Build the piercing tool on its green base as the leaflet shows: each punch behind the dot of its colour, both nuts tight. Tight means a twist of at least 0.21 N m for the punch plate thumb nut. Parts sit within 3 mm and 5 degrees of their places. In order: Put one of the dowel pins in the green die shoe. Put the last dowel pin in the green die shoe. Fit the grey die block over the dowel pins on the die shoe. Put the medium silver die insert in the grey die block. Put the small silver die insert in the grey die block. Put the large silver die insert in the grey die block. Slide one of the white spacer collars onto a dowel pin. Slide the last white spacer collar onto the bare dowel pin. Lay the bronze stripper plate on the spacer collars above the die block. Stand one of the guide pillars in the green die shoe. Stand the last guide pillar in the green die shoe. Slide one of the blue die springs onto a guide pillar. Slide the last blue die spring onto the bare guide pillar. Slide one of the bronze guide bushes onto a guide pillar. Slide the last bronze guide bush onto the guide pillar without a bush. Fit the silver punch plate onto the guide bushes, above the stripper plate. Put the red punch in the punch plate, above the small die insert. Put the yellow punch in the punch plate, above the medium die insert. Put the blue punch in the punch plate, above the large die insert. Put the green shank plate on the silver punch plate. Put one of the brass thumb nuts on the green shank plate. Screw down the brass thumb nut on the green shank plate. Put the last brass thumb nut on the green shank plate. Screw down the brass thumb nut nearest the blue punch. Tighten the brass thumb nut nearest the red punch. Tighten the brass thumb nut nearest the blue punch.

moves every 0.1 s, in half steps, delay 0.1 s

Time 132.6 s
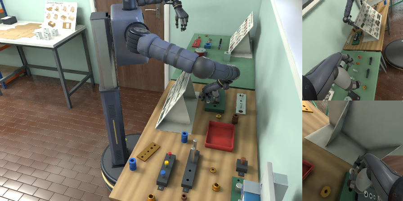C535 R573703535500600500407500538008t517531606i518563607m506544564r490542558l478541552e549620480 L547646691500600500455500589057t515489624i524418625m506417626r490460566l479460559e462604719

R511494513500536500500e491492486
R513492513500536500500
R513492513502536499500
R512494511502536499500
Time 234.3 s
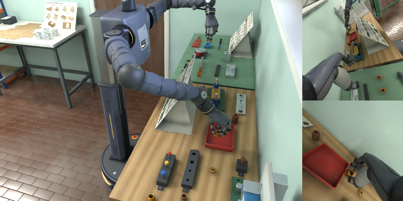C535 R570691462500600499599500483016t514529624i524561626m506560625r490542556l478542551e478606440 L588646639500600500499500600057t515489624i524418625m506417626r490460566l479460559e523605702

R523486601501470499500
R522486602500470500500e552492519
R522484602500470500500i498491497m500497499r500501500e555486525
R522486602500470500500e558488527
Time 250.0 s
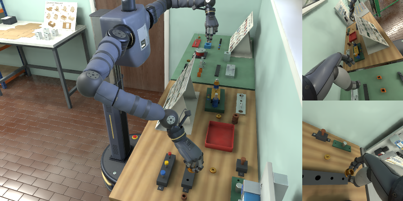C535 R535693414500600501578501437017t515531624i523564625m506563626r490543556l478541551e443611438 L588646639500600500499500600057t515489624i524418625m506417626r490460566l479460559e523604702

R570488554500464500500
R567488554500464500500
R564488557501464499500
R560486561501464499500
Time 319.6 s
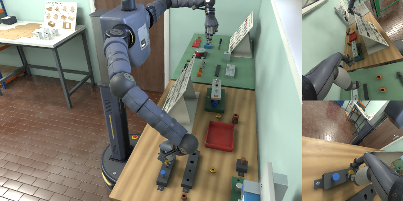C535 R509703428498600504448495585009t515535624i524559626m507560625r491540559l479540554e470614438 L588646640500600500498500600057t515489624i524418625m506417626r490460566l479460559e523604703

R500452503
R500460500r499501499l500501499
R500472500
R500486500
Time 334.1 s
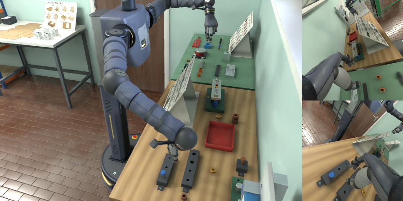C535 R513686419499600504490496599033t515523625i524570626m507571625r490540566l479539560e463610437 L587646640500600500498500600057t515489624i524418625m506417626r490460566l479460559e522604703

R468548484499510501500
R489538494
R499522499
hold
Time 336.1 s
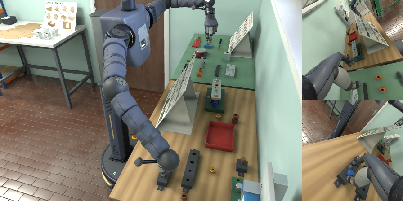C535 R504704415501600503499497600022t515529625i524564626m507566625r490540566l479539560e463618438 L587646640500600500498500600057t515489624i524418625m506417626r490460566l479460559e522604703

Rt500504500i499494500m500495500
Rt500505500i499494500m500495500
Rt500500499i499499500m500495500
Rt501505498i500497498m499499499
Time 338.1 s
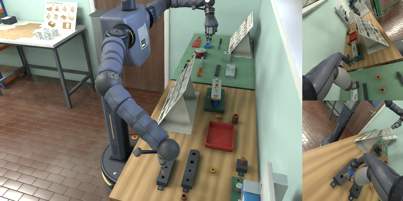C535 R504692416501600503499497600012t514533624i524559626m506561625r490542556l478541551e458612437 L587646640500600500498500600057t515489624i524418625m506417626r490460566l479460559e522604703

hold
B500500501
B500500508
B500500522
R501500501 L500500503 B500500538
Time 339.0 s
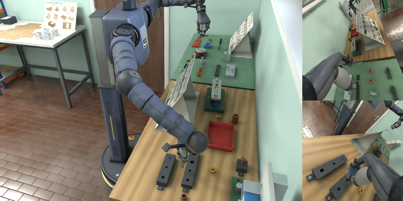C535 R529692425500600504483497599012t514533624i524559626m506561625r490543556l478542551e480612439 L576646660500600500483500598057t515489624i524418625m506417626r490460566l479460559e502604711

B500500568
B500500562
B500500553
B500500541
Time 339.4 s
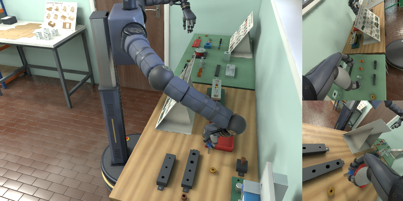C535 R559692443499600503463497593012t514533624i524559626m506561625r490543556l478542551e508612446 L557646683500600500463500593057t515489624i524418625m506417626r490460566l479460559e474604718

L501500497 B500500527
R497500497 B500500512
R496500495 L503500495
hold
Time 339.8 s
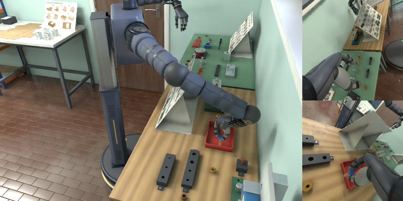C535 R571692453499600503455497589012t514533624i524559626m506561625r490543556l478542551e520612452 L547646691500600500455500589057t515489624i524418625m506417626r490460566l479460559e461604719

L500500500
L499500503
hold
hold
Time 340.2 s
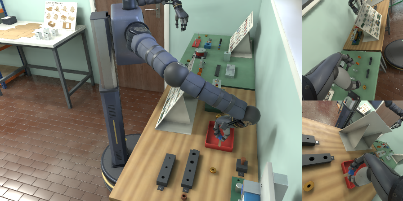C535 R570692452499600503455497589012t514533624i524559626m506561625r490543556l478542551e519612451 L547646691500600500455500589057t515489624i524418625m506417626r490460566l479460559e462604719

hold
R502496512500494500500
R504492526500486500500
R507486540500476500500
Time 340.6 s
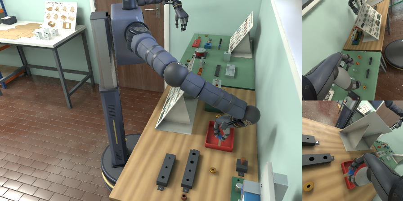C535 R570692452499600503455497589012t514533624i524559626m506561625r490543556l478542551e519611451 L547646691500600500455500589057t515489624i524418625m506417626r490460566l479460559e462604719

R509484552500470500500
R511482559500468500500
R512482563500466500500
R513482565502466499500
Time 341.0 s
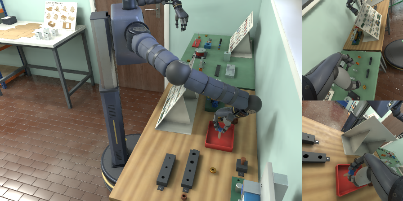C535 R572689464499600503436497577012t514533624i524559626m506561625r490543556l478542551e522610453 L547646691500600500455500589057t515489624i524418625m506417626r490460566l479460559e462604719

R512480568502466499500e528490516
R511480572501464502500e535486522
R514480575501466502500
R515480579502466499500
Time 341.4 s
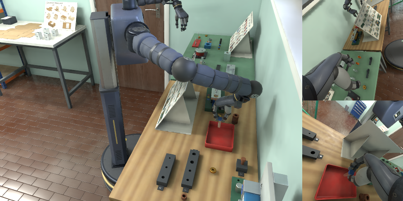C535 R575685479498600503418496557012t514533624i524559626m506561625r490543556l478542551e528608456 L547646691500600500455500589057t515489624i524418625m506417626r490460566l479460559e462604719

R515478584502466499500
R515476590500466500500
R517476596500468500500e554490548
R518476599502470499500
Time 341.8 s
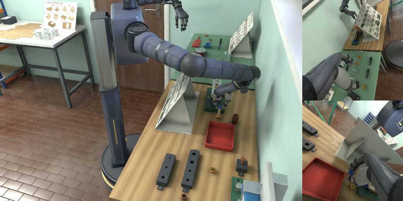C535 R578680497497600503406496534012t514533624i524559626m506561625r490543556l478542551e537608463 L547646691500600500455500589057t515489624i524418625m506417626r490460566l479460559e462604719

R518474599503472501500
R517474597503476501500
R517476596502480499500e546490563
R517476596500484500500e546488571
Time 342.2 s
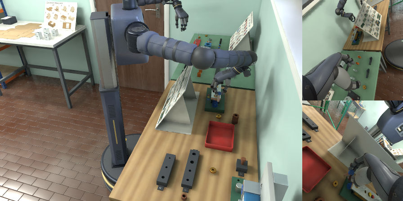C535 R582675519496600503401496513012t514533624i524559626m506561625r490543556l478542551e548606476 L547646691500600500455500589057t515489624i524418625m506417626r490460566l479460559e462604719

R517478597500486500500e541494575
R518484599502488499500e538498576
R517496597502492499500
R514520582502494499500
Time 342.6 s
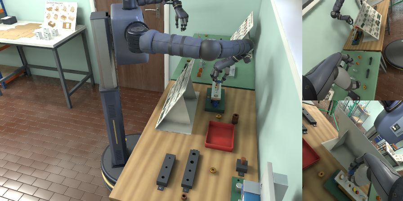C535 R586670538496600503400496503012t514533624i524559626m506561625r490543556l478542551e558605492 L547646691500600500455500589057t515489624i524418625m506417626r490460566l479460559e462604719

R510540562
R507544534
R503536510
R499520498
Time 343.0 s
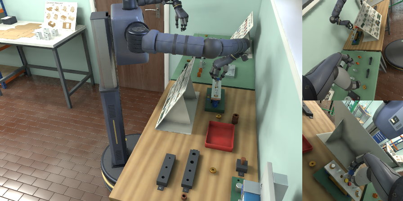C535 R589677555495600503400495499012t514533624i524559626m506561625r490543556l478542551e562610505 L547646691500600500455500589057t515489624i524418625m506417626r490460566l479460559e462604719

R497506499
R500500500t503511497m500495498
R500500500
hold
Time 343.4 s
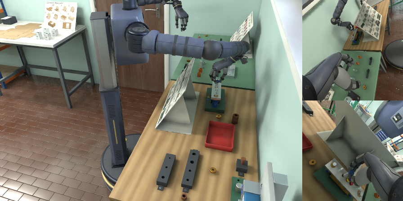C535 R589680555496600504400496499012t514533624i524559626m506561625r490543556l478542551e562612506 L547646691500600500455500589057t515489624i524418625m506417626r490460566l479460559e462604719

hold
hold
R499502496
R501506496
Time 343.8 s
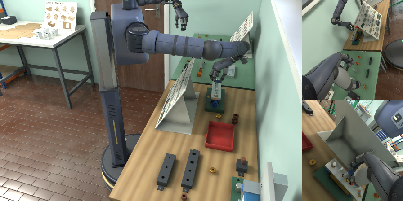C535 R589680555496600504400496499012t515532624i524559626m506561625r490543556l478542551e562612506 L547646691500600500455500589057t515489624i524418625m506417626r490460566l479460559e462604719

R501510497
R499508498e504498507
R499508498
R500506500
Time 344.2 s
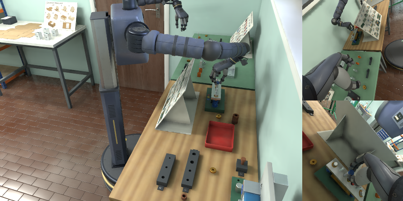C535 R589682554496600504400496499012t515532624i524559626m506561625r490543556l478542551e562612506 L547646691500600500455500589057t515489624i524418625m506417626r490460566l479460559e462604719

Rt501511497
hold
hold
hold
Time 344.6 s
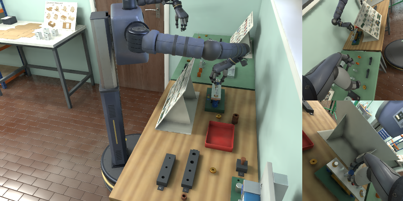C535 R589683554496600504400496499012t515533624i524559626m506561625r490543556l478542551e562612506 L547646691500600500455500589057t515489624i524418625m506417626r490460566l479460559e462604719

R498508501497498499500
R499518503495498497500
R499530503
R500538500
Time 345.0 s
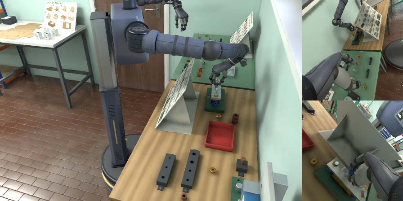C535 R589684554496600502400497498012t515533624i524559626m506561625r490543556l478542551e562613507 L547646691500600500455500589057t515489624i524418625m506417626r490460566l479460559e462604719

R500534500
R500524500
R500512500
hold
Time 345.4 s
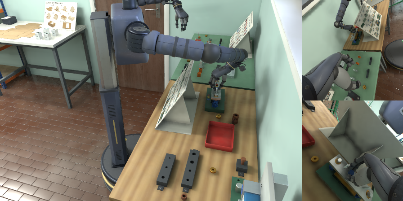C535 R589692554497600501400497498012t515533624i524559626m506561625r490543556l478542551e562617509 L547646691500600500455500589057t515489624i524418625m506417626r490460566l479460559e462604719

hold
hold
Rt500508498i499495499m500497499
Rt500503499i500498499m500499499
Rt500499500i500501500m500501500
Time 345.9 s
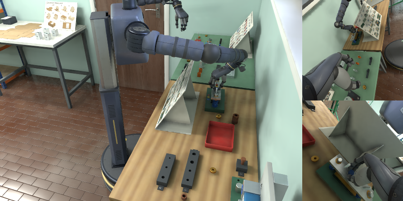C535 R589692554497600501400497498012t515533624i524559626m506561625r490543556l478542551e562617509 L547646691500600500455500589057t515489624i524418625m506417626r490460566l479460559e462604719

Rt500498500i500502500m500502500
Rt500496500i500503500m500503500
Rt500495500i500504500m500504500
Rt500493500i500506500m500504500r500498504l500499502
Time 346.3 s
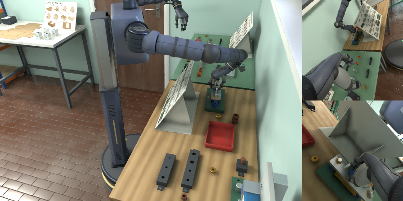C535 R589692554497600501400497498016t515531624i524561626m506563625r490543556l478542551e562617509 L547646691500600500455500589057t515489624i524418625m506417626r490460566l479460559e462604719

Rr500499504l500498505
Rt500495500r500498507l500499504
Rr500500504
Rr500500503l500500502
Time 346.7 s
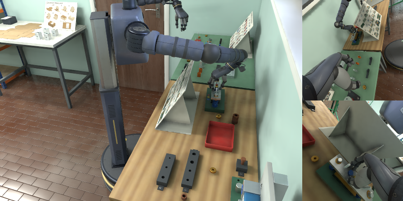C535 R589692554497600502400497498027t515526624i524567626m506567625r490541560l478540555e562617509 L547646691500600500455500589057t515489624i524418625m506417626r490460566l479460559e462604719

Rr500500502
Rt501498501r500500502
Rt501499501r500500502l501500502
Rr500500502
R499498498r500499501
R501480497r500499501l500499501
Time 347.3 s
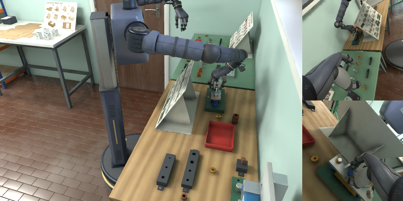C535 R589692554497600502400497498027t515525624i524567626m506567625r490541565l479540558e562617509 L547646691500600500455500589057t515489624i524418625m506417626r490460566l479460559e462604719

R499456492t500496500i500504499m500504500e501474483
R496444463500502500500t500495500i500506500m500507500e494460456
R494446430500506500500m500506500e486460433
R495466407500512500500t500498500
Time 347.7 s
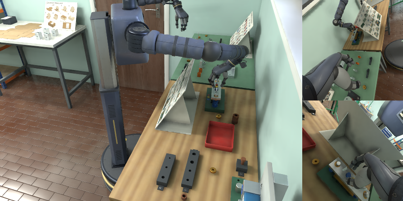C535 R588684551497600501400497499034t515521625i524571625m506571625r490540566l478539559e561612504 L548646691500600500455500589057t515489624i524418625m506417626r490460566l479460559e462604719

R492490393500520500500
R494504391500526500500
R493508397500532500500e460498425
R494508405498536501500e457496432
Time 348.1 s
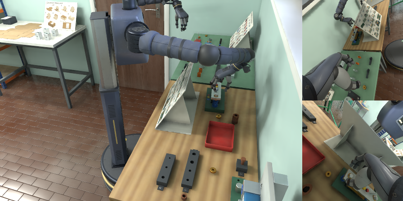C535 R587680529498600502401498513039t515519625i524573626m507574625r490540566l478539559e554609485 L547646691500600500455500589057t515489624i524418625m506417626r490460566l479460559e462604719

R494506411498538501500e460500442
R494506418500538500500e457502445
R493506422500536500500e459498452
R494506430500536500500
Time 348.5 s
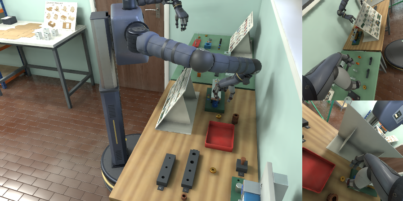C535 R586682509499600502408498540039t515519625i524573626m507574625r490540566l478539559e545609471 L547646691500600500455500589057t515489624i524418625m506417626r490460566l479460559e462604719

R496506436500538500500
R495506441498538501500
R496504442500536500500
R496504444500536500500
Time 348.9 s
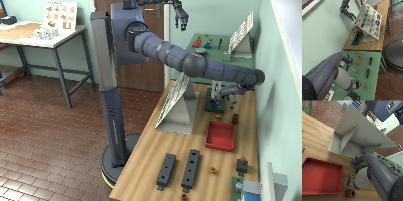C535 R585683495499600502424498564039t515519625i524573626m507574625r490540566l478539559e536609463 L547646691500600500455500589057t515489624i524418625m506417626r490460566l479460559e462604719

R498504448500536500500
R496502451500536500500
R497504453497538499500
R496504455498538501500
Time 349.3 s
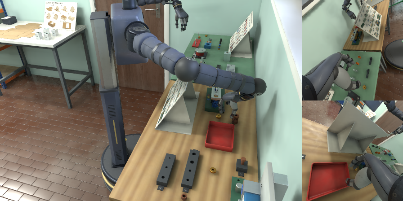C535 R584684483499600502444498583039t515519625i524573626m507574625r490540566l478539559e529610457 L547646691500600500455500589057t515489624i524418625m506417626r490460566l479460559e462604719

R496502455500536500500
R496502457499536498500
R497504459500538500500
R498504461500538500500
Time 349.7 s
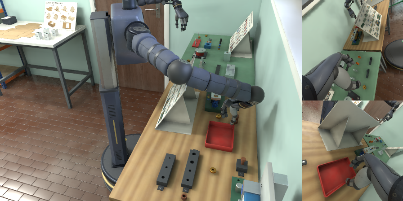C535 R583685473500600502470499595039t515519625i524573626m506574625r490540566l478539559e522610453 L547646691500600500455500589057t515489624i524418625m506417626r490460566l479460559e462604719

R498502461500536500500
R496502461500536500500
R496504463500538500500
R496502463499538498500
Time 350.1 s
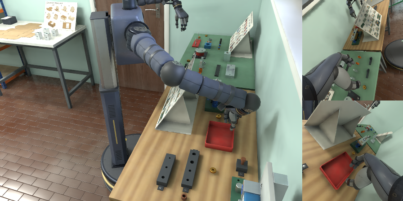C535 R583685464500600502498498600039t515519625i524573626m507574625r490540566l478539559e515610449 L547646691500600500455500589057t515489624i524418625m506417626r490460566l479460559e462604719

R497502465499536498500
R497502465500536500500
R499502465500538500500
R500502466498538501500
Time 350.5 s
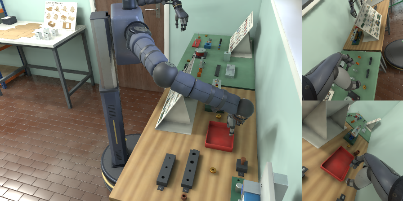C535 R582686456501600501527498596039t515519625i524573626m506574625r490540566l478539559e508609447 L547646691500600500455500589057t515489624i524418625m506417626r490460566l479460559e462604719

R498502467498536501500
R496502468500536500500
R496502470500536500500
R498502469500538500500
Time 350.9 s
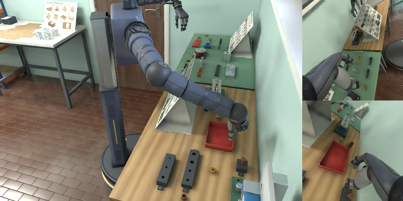C535 R582687449501600501553499585039t515519625i524573626m506574625r490540566l478539559e502608445 L547646691500600500455500589057t515489624i524418625m506417626r490460566l479460559e462604719

R498504469499538498500
R496504470500536500500
R496502470500536500500
R497502472500536500500
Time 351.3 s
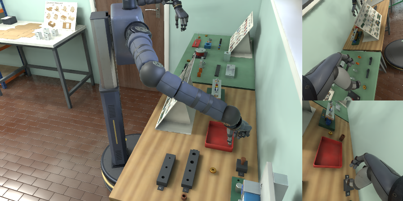C535 R581687442501600501575499566039t515519625i524573626m506574625r490540566l478539559e497606443 L547646691500600500455500589057t515489624i524418625m506417626r490460566l479460559e462604719

R497502472500538500500
R499502473500538500500e478500497
R499502471498536501500e478502497
R499500471498536501500e482498497
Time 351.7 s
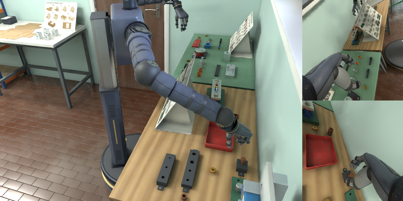C535 R581688436500600501591499542039t515519625i524573626m506574625r490540566l478539559e492605443 L547646691500600500455500589057t515489624i524418625m506417626r490460566l479460559e462604719

R499500471499538498500e483496499 Le500496500
R498504473499538498500
R498504475500536500500
R498504473501536502500
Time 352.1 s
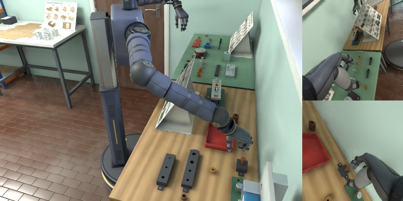C535 R581688429501600500599499515039t515519625i524573626m506574625r490540566l478539559e489605442 L547646691500600500455500589057t515489624i524418625m506417626r490460566l479460559e462604719

R498502473500538500500
R499502473500538500500
R498502473500538500500
R498504475500538500500
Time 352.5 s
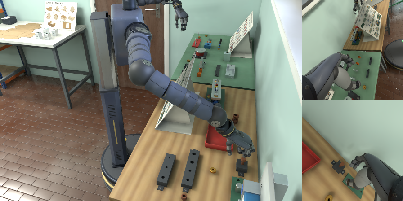C535 R580689424500600500600500490039t515519625i524573626m506574625r490540566l478539559e488604442 L547646691500600500455500589057t515489624i524418625m506417626r490460566l479460559e462604719

R500502475500538500500
R500504475500536500500
R498504475500538500500
R496504474498538501500
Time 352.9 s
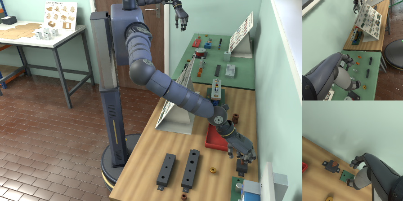C535 R580690418500600500592500460039t515519625i524573626m506574625r490540566l478539559e489603442 L547646691500600500455500589057t515489624i524418625m506417626r490460566l479460559e462604719

R498502475498538501500
R500502475500538500500
R501504477500538500500
R499504477500538500500
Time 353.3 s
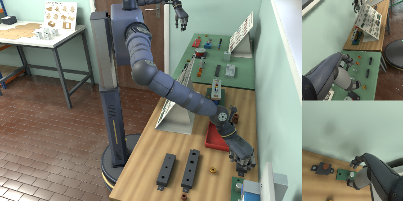C535 R579690412500600500576500435039t515519625i524573626m506574625r490540566l478539559e491604443 L547646691500600500455500589057t515489624i524418625m506417626r490460566l479460559e462604719

R499504477500538500500
R498504475500536500500
R498504475500536500500
R499506477500538500500
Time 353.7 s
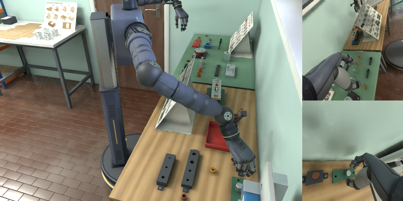C535 R579691407500600500555500417039t515519625i524573626m506574625r490540566l478539559e495606443 L547646691500600500455500589057t515489624i524418625m506417626r490460566l479460559e462604719

R499510477500538500500
R499524477498534501500
R498538480498530501500e545516510
R498544488501520502500
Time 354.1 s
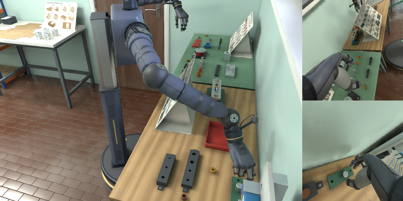C535 R579694402500600500530500405039t515519625i524573626m506574625r490540566l478539559e501610445 L547646691500600500455500589057t515489624i524418625m506417626r490460566l479460559e462604719

R501538496500508500500
R497526499
hold
R500500500500500500500
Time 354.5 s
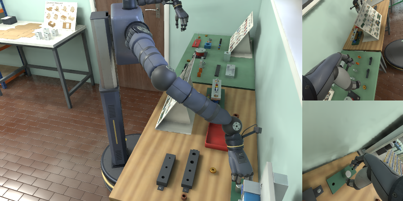C535 R579702400500600500521500402039t515519625i524573626m506574625r490540566l478539559e507612447 L548646691500600500455500589057t515489624i524418625m506417626r490460566l479460559e462604719

hold
hold
hold
hold
